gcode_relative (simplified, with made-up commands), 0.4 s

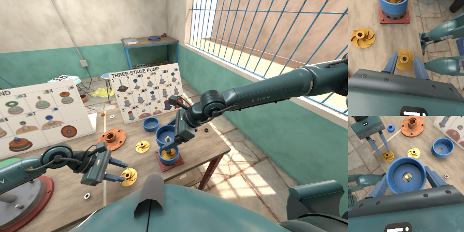R 384 -28 171, 15 62 -77, 97 -23 1, 91. L 321 161 57, -3 -64 -77, -100 5 0, 42. Base. Camera 111 -12 530, 72 -11 -68, -15 -99 0

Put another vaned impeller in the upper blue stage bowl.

T1 G91 G1 X1.6 Y-0.3 Z-68.0 A0.0 B0.0 C0.0 S82.3
T2 G91 G1 X0.6 Y-8.3 Z-27.7 A0.0 B0.0 C0.0 S13.9
